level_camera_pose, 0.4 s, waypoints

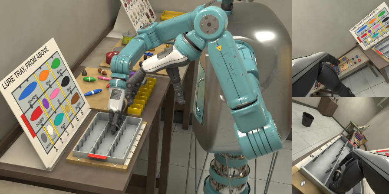R -62 881 1497, -1 100 -1, -22 -2 -98, 40, tips 16 8 124, 15 81 125, 6 45 64. L 50 511 1007, 0 100 0, 100 0 -1, 96, tips 15 12 123, 21 -106 124, 4 -106 125. Base. Camera 900, 2 45 89, 100 -5 0
R485720624499600499478498402040t500500500i500500500m500500500 L513628502500600500600500499096t500500500i500500500m500500500 B500500500

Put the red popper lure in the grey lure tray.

R485719624501600509478509403040t500502500i500503500m500499509
